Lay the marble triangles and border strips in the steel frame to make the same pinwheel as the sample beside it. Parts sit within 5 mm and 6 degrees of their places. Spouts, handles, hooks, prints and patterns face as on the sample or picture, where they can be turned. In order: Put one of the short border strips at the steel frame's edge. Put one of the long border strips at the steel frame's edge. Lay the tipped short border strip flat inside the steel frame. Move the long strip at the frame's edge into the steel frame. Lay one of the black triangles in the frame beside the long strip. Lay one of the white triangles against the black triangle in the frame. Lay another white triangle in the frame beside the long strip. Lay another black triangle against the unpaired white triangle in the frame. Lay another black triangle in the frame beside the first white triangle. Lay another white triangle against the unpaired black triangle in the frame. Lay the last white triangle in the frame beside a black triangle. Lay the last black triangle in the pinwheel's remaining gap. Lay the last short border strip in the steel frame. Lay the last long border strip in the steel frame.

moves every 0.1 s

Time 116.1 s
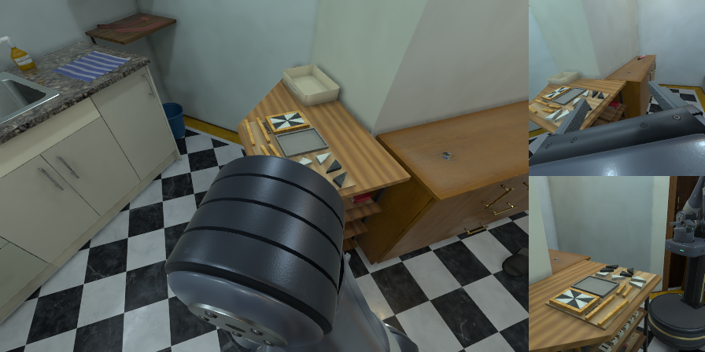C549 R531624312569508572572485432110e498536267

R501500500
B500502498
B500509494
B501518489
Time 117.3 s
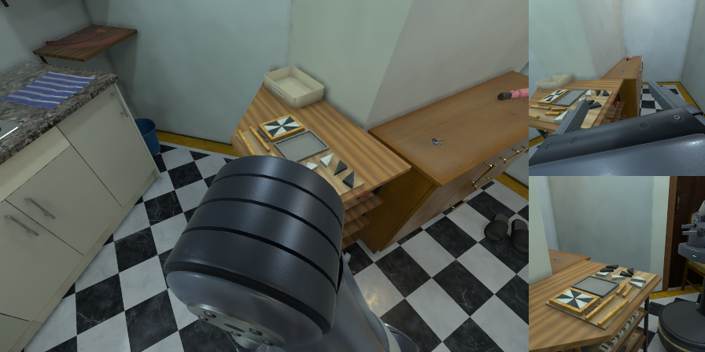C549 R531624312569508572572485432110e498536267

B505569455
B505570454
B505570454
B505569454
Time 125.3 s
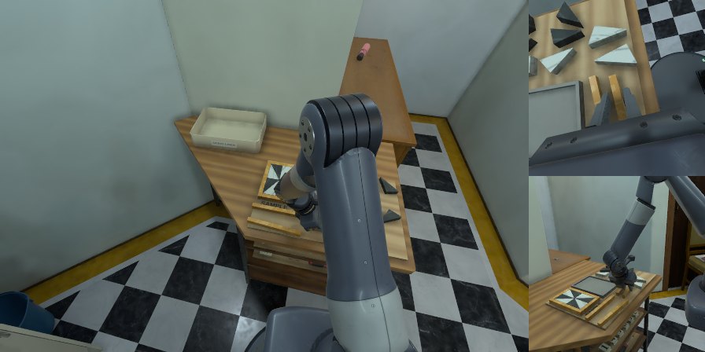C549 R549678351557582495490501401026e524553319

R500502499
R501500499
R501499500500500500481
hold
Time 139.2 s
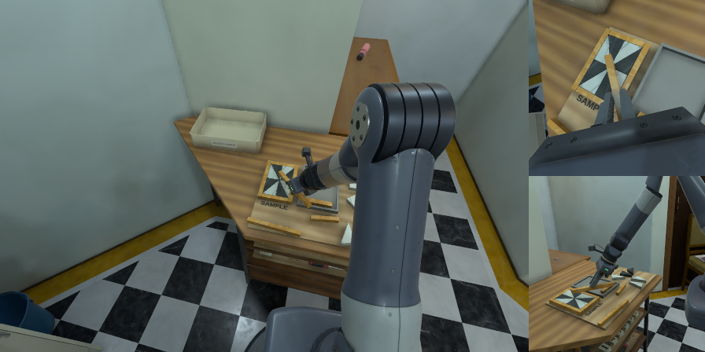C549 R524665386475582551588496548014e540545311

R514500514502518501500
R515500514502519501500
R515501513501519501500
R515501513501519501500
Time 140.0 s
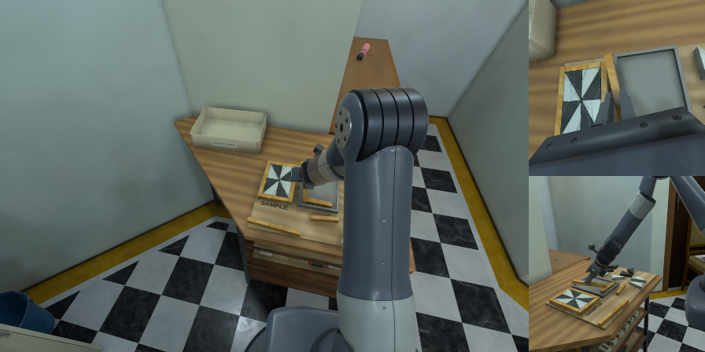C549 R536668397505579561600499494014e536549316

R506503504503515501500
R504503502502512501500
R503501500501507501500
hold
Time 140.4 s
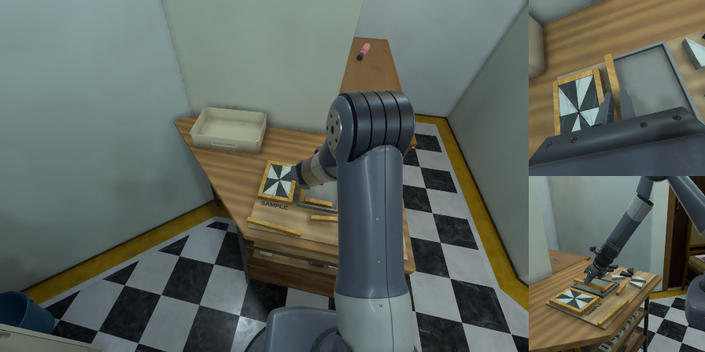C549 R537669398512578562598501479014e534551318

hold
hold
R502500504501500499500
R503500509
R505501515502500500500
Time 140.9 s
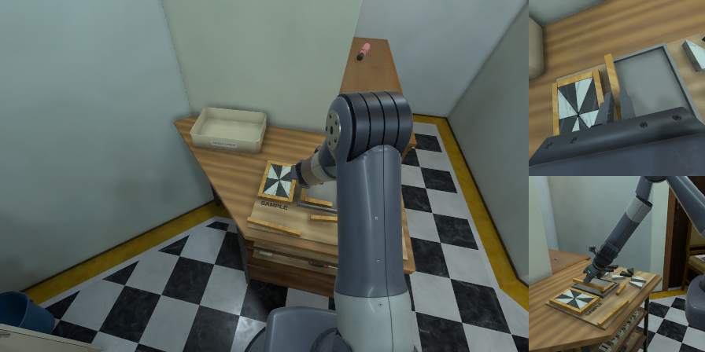C549 R538669400513577562598500479014e534552319

R507501520503500500500
R507504522503500499500
R506505521503500499500
R505507516503500499500
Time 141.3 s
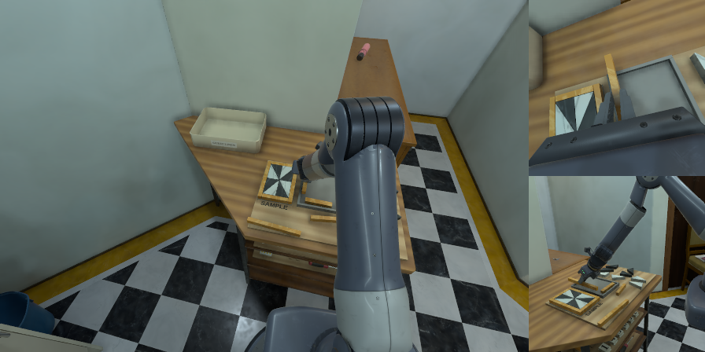C549 R540671409514575565598500479014e536557324

R504506510
R502504505
R501503500
R500501499
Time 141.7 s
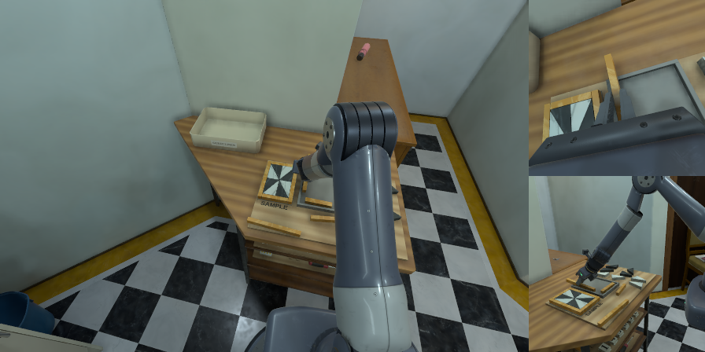C549 R541674412514574566598500479014e536561326

R500500499500499500510
R500499499500500500505
hold
hold
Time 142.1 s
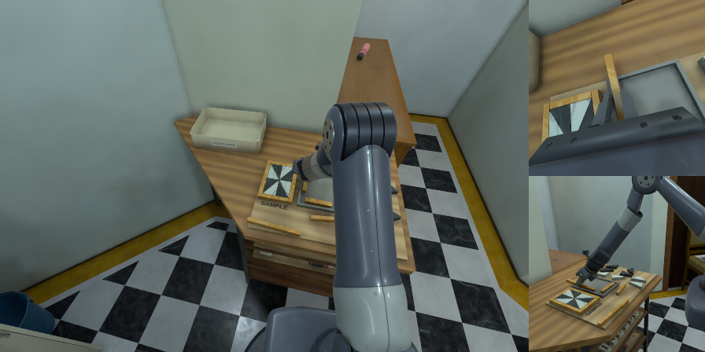C549 R541674412514574566598500479019e536561327

hold
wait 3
R501493499
R501487498500500500509
R501489496499500500500
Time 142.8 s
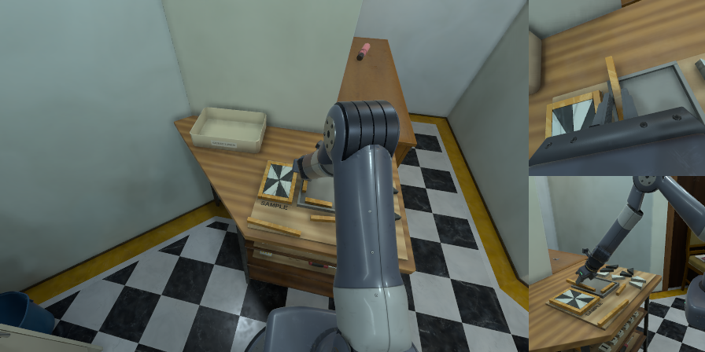C549 R541672412514574566598500479019e536559325

R502495493497500501518
R503498489496500501500
R504498487495500501509
R503498486494500502500
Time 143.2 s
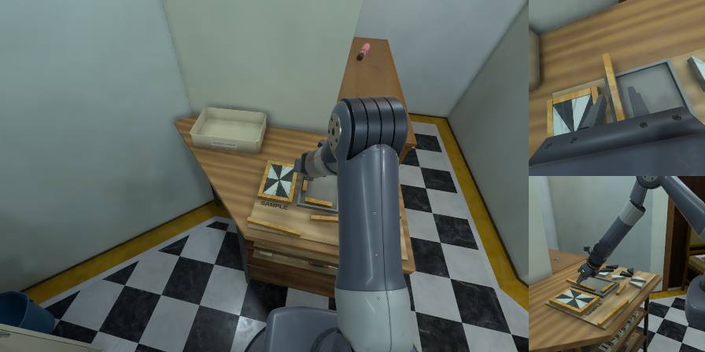C549 R542670408514577562598500479045e537556323

R503498486494500502509
R503498486493500502500
R503499487492500502510
R502499487490500502500
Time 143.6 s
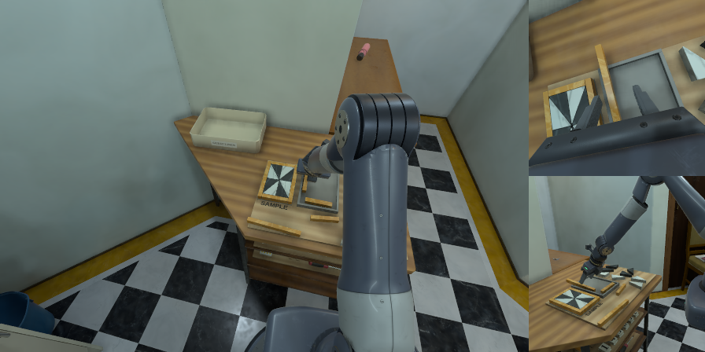C549 R544670403511583554598500479063e538553321

R502499486488501503509
R502499486485501504500
R502500486483500505510
R502500486482500506500
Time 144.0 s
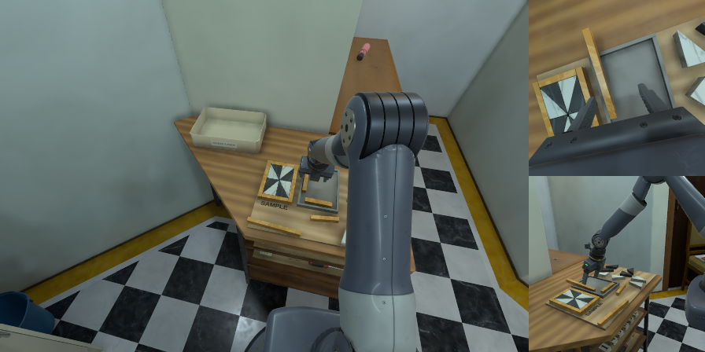C549 R545670398509592538597500477076e540553320

R502500485482500505510
R503499485481500505500
R503500486482501505509
R504501486482501504500
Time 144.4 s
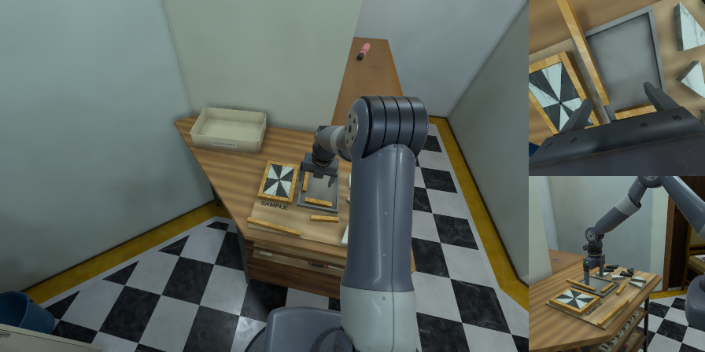C549 R546670392501599511597501477095e543556323

R503501486482500504500
R503501485482500505500
R503501485482501505500
R504501486482501504500
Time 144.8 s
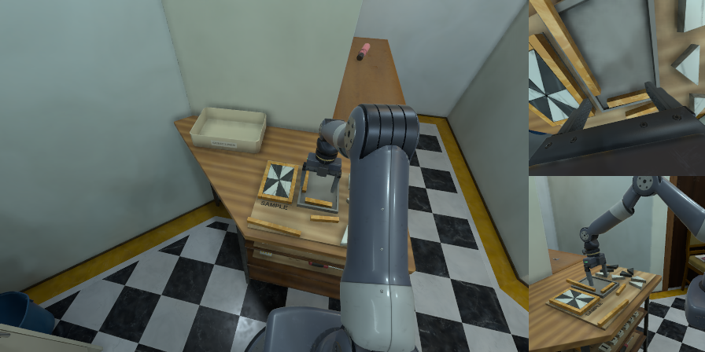C549 R547671386494598481597501475100e546564329

R504502486482500504500
R503502486482500504500
R503502486482501504500
R503502488485501504500
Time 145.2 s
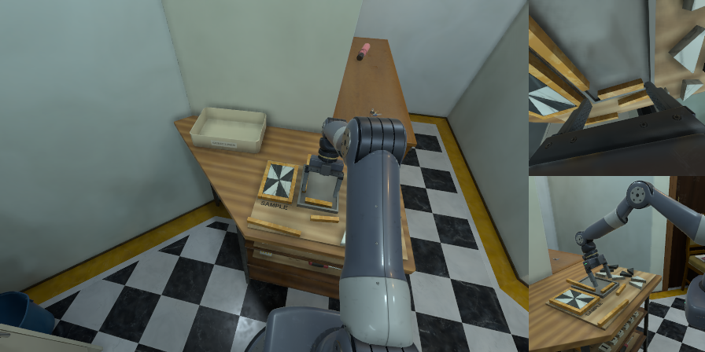C549 R549672380488589456597500474100e549575335

R503501490489500503500
R501500494494500502500
hold
hold
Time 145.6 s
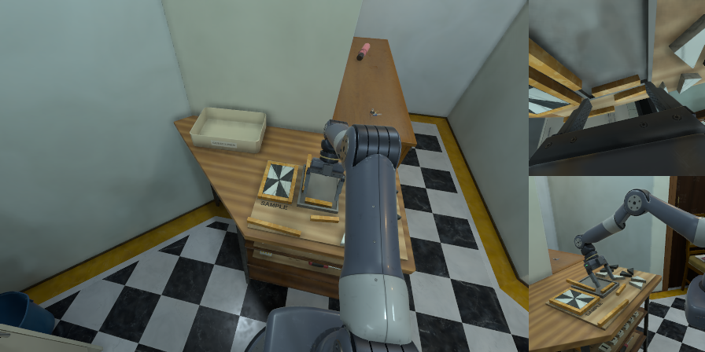C549 R549673378485583447596501474100e550580337

hold
R500502499500500499500
R500506499
R499509499
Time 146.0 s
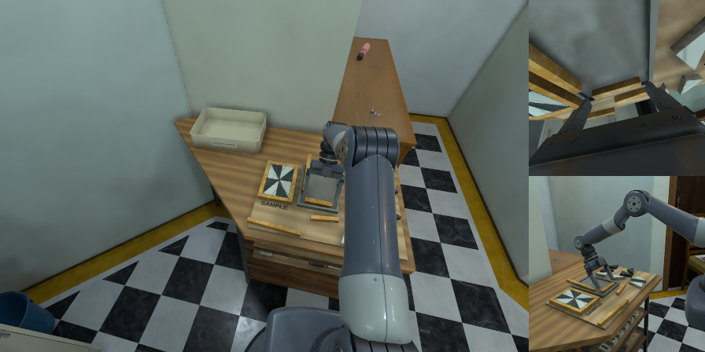C549 R549675378486583446596500474100e550581338

R500510499
R500509499
R501507499500500500500
R500505500
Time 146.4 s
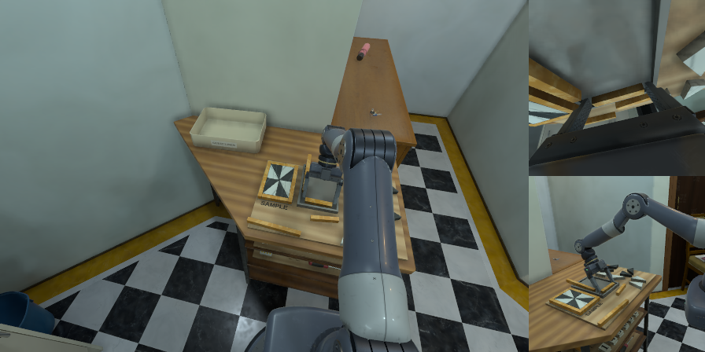C549 R549679377486583446596500474100e550583339

hold
R500501499
R501500499500500500485
hold
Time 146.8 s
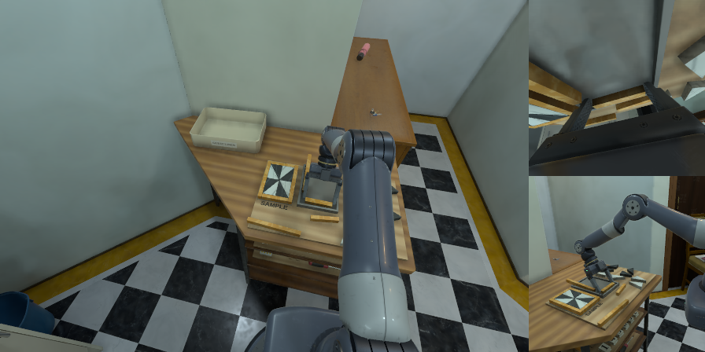C549 R549679378486583446596499474097e550584339

hold
hold
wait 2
R500490499
R500483499
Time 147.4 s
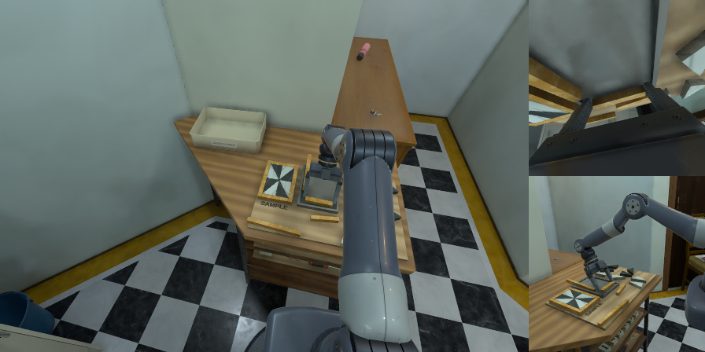C549 R549677378486583446596499474096e550583338

R500486498504500499500
R500493498509500498500
R500496498513500497500
R500497498516500496500
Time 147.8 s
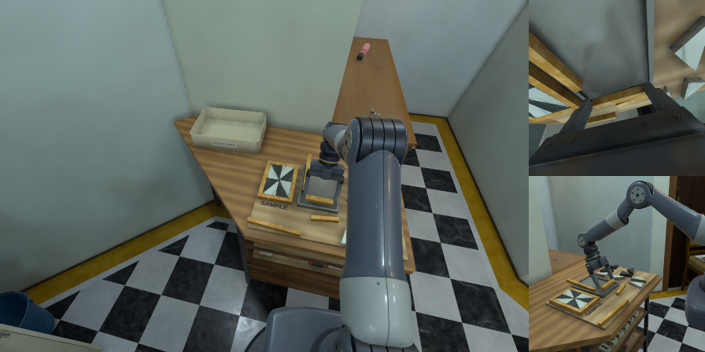C549 R549674377489590459596500474096e549573334

R500496498518499496500
R500496498518499496500
R500497498518500495500
R500497498518500495500
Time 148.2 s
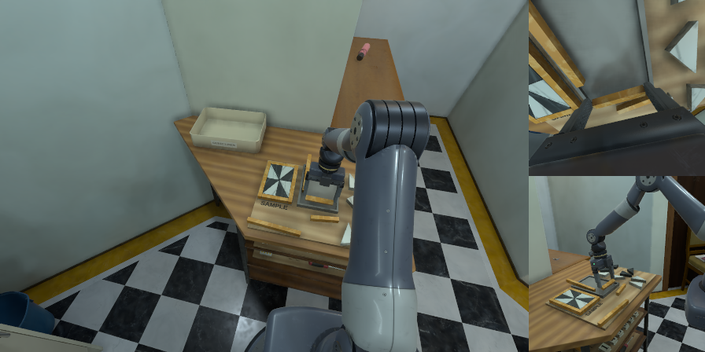C549 R548673377495599485597501475096e546559325

R500496498518500496500
R500497498518500496500
R500497498518500496500
R501497498518500495500
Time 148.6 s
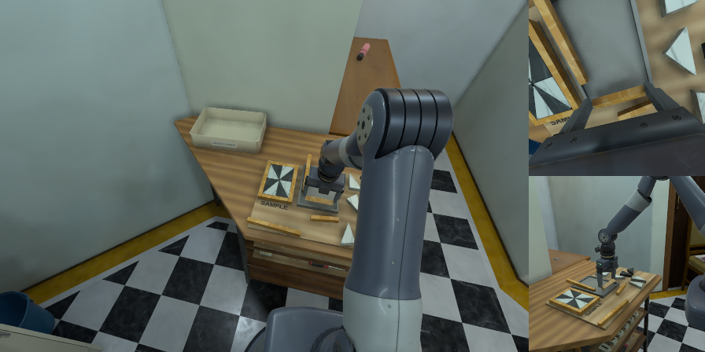C549 R548672377501600508597501475096e544549317

R501497498518500495500
R501497498517499495500
R501497498517499496500
R501497499515500496500
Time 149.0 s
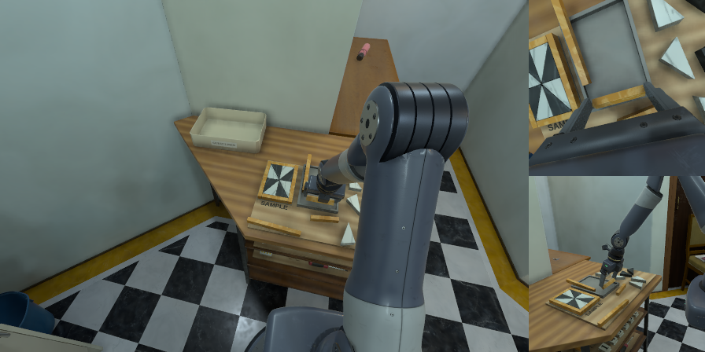C549 R548671376508593537597501477096e543544311

R501498499511500497500
R500498499508500498500
R500498498506500499500
R499498499504500499500
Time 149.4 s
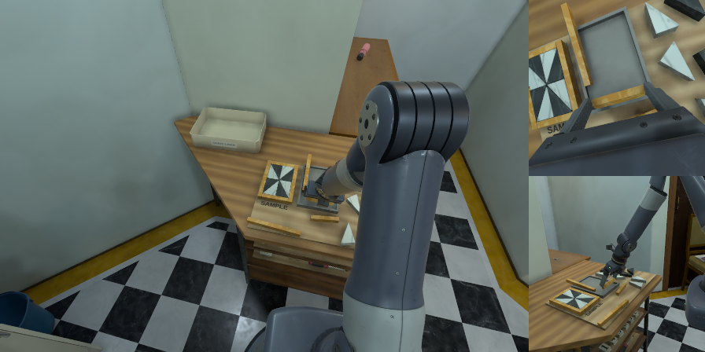C549 R548670376510588547597501477096e542543310

R500499499503500499500
R501499499503500499500
R501499498
R500499498503500500500
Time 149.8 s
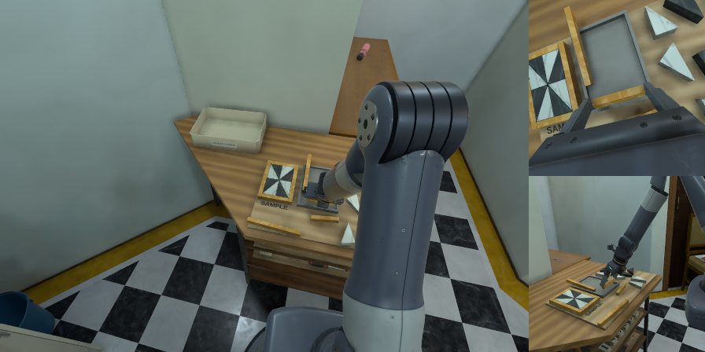C549 R548670375510586549597501477096e541543310

R500499499503500500500
R500499499503500499500
R500499499504500499500
R500499499504500499500
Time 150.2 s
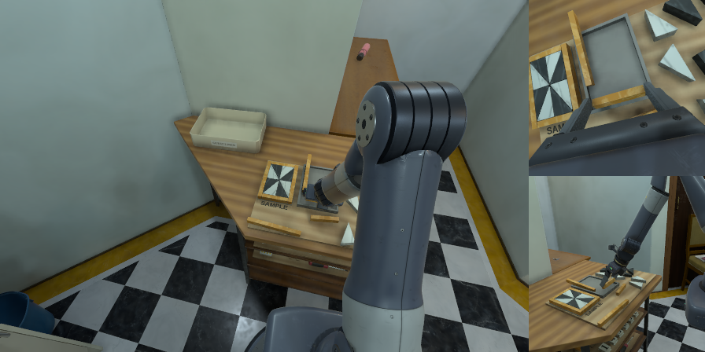C549 R547670375511584553597501478096e541543310

R501499498505500499500
R501499498506500499500
R500499499510500498500
R500499500514500497500
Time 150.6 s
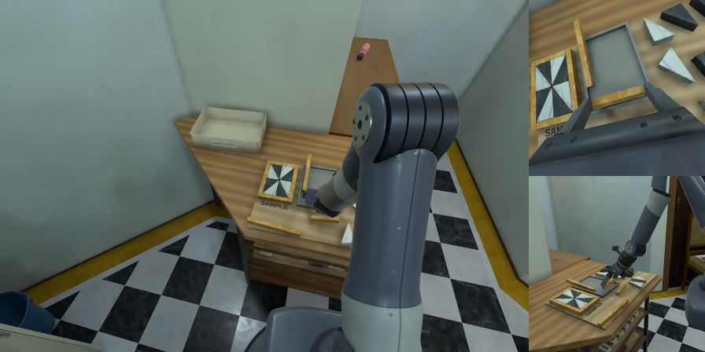C549 R548670374514577562597501478096e540544311

R499500499517500496500
R499500498518499496500
R499499498515499497500
R500499499511500497500
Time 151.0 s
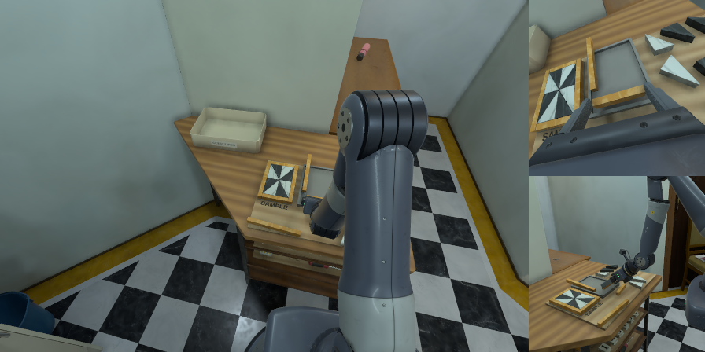C549 R547670374516561577598502479096e538551318

R500499499506500498500
hold
hold
hold
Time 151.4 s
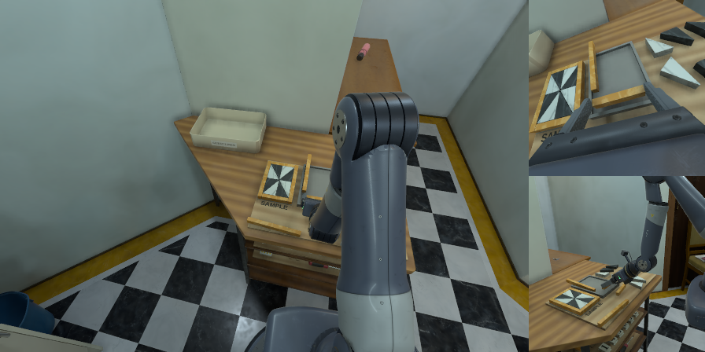C549 R547670374517557580598501479096e537553320

R502502500501500500500
R502505501
R501510501
R500513500
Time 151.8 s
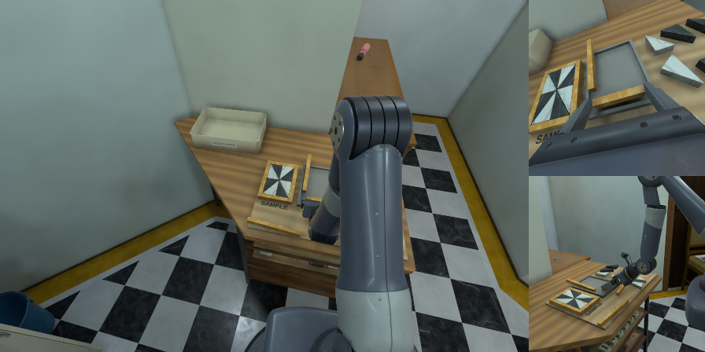C549 R547674374517556581598501479096e537555323

R500510498
R500506497
R500502497
R500500498500501500510
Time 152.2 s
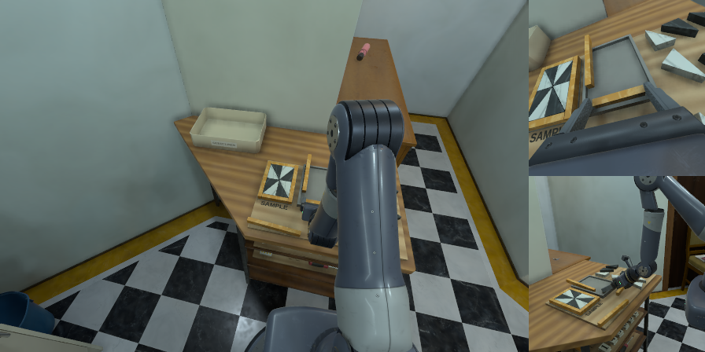C549 R547676374517556581598501479096e537559325

R500500498500501500505
hold
hold
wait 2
R501492500
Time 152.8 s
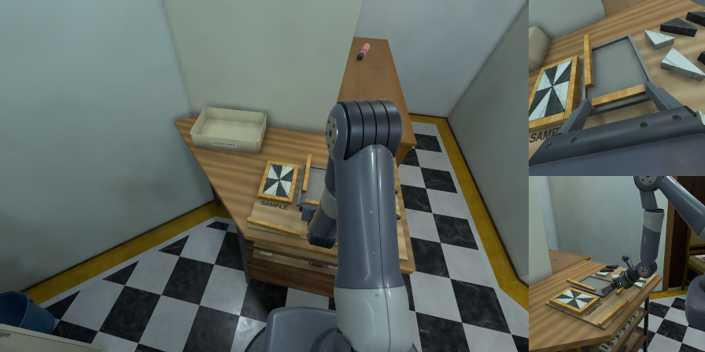C549 R547676373517556581598501478101e536559325

R501485500500500500485
R500477503499500500500
R499473509498499501474
R497476519497499501500
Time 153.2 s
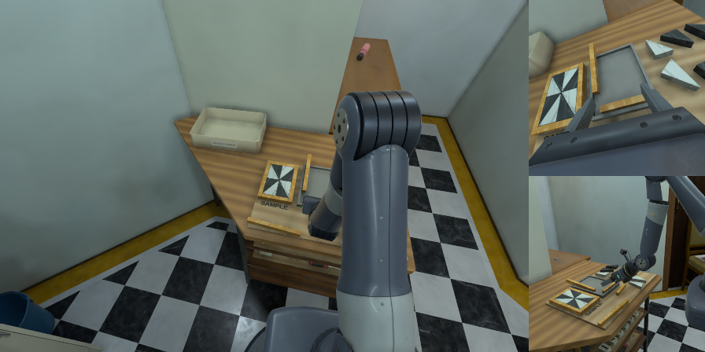C549 R547668376517558580598501479079e537550317

R496482528496500500476
R494490535496500500500
R494495540496500501478
R494500542495500501500
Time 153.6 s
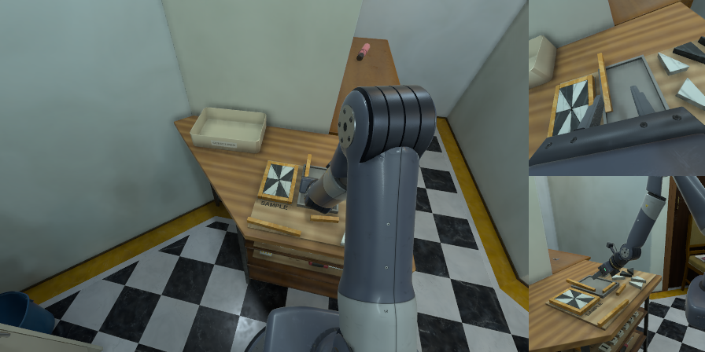C549 R544663390517562576598500479046e537547315

R494502541495500501479
R495505540496500501500
R495507536496500500500
R496509526496499500500
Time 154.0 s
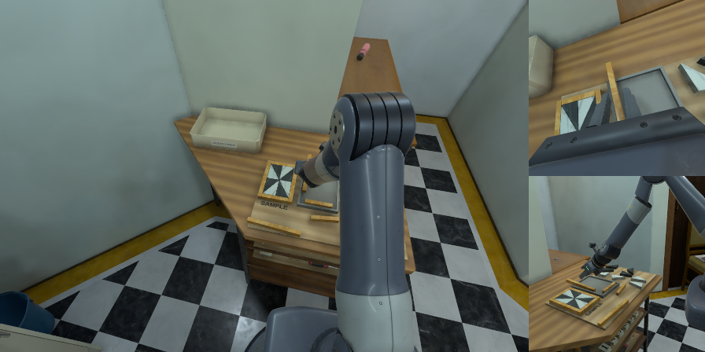C549 R542665408516568572598500478025e536554321

R497509515497499501500
R500506506
hold
hold
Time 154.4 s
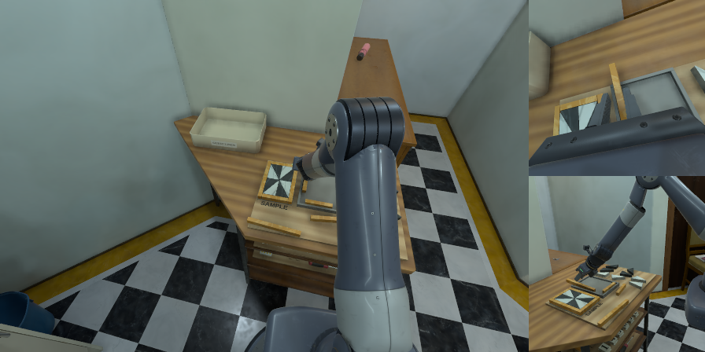C549 R541668412515570570598500479025e536557323

hold
hold
R501506499
R501512499500501499500
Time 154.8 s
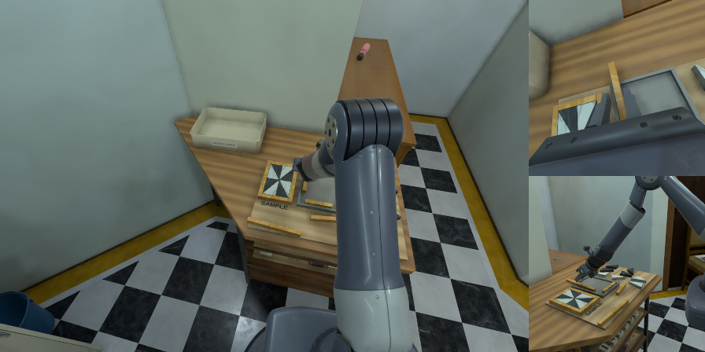C549 R541670412515570570598500479025e536558324

R501514499
R500510499500500500500
R500507499
hold
